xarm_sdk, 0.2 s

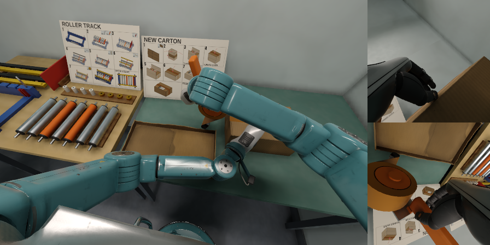R 559 49 257, 96 -14 -22, -6 71 -70, 13, tips 26 33 124, 20 64 126, 5 57 123. L 515 -186 124, 72 -43 -54, -47 28 -84, 5, tips 15 -38 124, 21 -57 125, 4 -58 125. Base. Head 12 52. Camera 149 16 574, 60 13 -79, 21 -98 0
right.set_servo_cartesian([559.4, 49.4, 257.5, -107.7, 42.6, -110.3])
right.set_gripper_position(112)
right.move_thumb(25.9, 32.9, 123.7)
right.move_index(19.6, 63.7, 125.8)
right.move_middle(4.7, 57.4, 122.8)
left.set_servo_cartesian([515.1, -186.3, 123.6, -122.9, -0.1, -120.8])
left.set_gripper_position(42)
left.move_thumb(15.3, -37.5, 123.6)
left.move_index(21.1, -56.9, 125.2)
left.move_middle(4.0, -57.6, 125.3)
base.move(0.0, 0.0, 0.0)
head.move(12.0, 52.0)

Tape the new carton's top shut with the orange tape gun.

right.set_servo_cartesian([559.5, 52.7, 251.1, -107.2, 41.2, -110.0])
right.set_gripper_position(0)
right.move_thumb(8.6, 55.1, 114.7)
right.move_index(19.9, 43.7, 118.4)
right.move_middle(5.2, 51.1, 120.4)
left.set_servo_cartesian([514.2, -185.9, 111.2, -123.9, 0.0, -120.8])
left.set_gripper_position(332)
left.move_thumb(16.9, -5.4, 126.5)
left.move_index(21.0, -57.1, 125.3)
left.move_middle(4.1, -57.8, 125.4)
head.move(11.9, 52.0)
